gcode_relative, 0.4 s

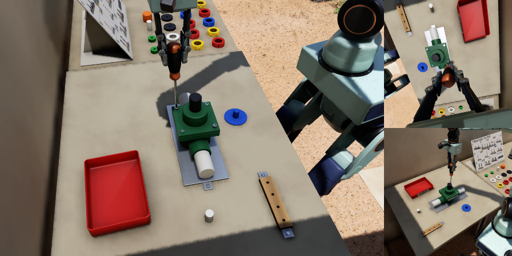R 505 -87 270, 0 0 -100, 99 -17 0, 32. Base. Camera 726 516 717, -27 -62 -74, -92 40 1

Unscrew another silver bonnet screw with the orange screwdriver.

G91 G1 X-0.7 Y0.7 Z0.2 A-0.1 B-0.1 C46.9 S24.1
